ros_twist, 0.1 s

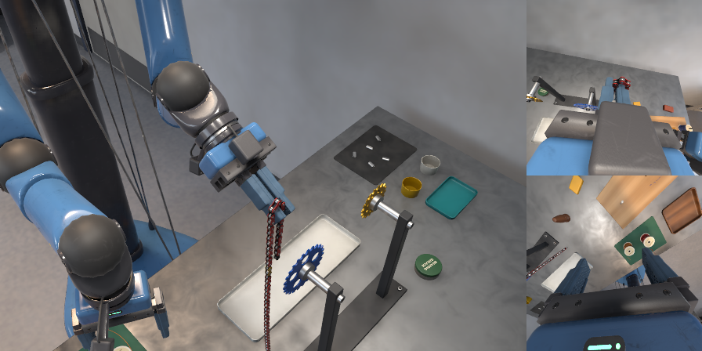R 679 -215 295, 2 0 -100, -38 -92 -1, 94. L 739 26 463, 86 10 -50, 12 -99 0, 8. Camera 1093 -289 1032, -54 43 -73, 63 78 0

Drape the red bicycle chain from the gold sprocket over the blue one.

right_twist: {linear: {x: 0.000, y: 0.000, z: 0.000}, angular: {x: 0.00, y: 0.00, z: 0.00}}
right_gripper: {position: 0.094}
left_twist: {linear: {x: 0.000, y: 0.000, z: 0.000}, angular: {x: 0.00, y: 0.00, z: 0.00}}
left_gripper: {position: 0.008}
